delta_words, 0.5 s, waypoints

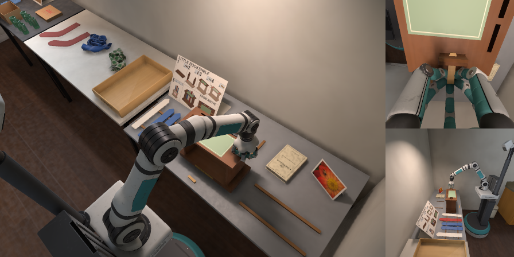R 145 1071 646, 3 100 3, 100 -3 -2, 15, tips 0 -18 144, 19 1 145, 9 12 144, -7 10 143, -13 -4 144. Base. Camera 1365, -7 79 60, 100 9 0

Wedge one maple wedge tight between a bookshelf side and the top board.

R right 2 up 13 near 1 tipnear 1 cw 1 open 28t500484501i514491500m510513501r490515502l485495502 B500500500
